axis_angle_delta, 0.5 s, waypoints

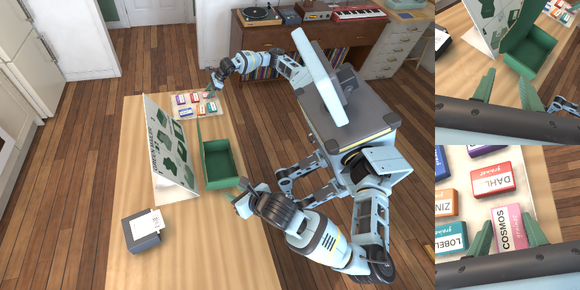R 551 -517 22, 55 2 -83, 3 -100 0, 50. L 581 247 241, 35 -66 -66, -88 -47 0, 40. Base. Camera 708 574 933, -12 -60 -79, -98 18 1

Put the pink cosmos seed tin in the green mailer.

right position: 0.1 0.6 3.7; gripper: 4.3
left position: 0.0 0.0 0.0
base: 0.0 0.0 0.0
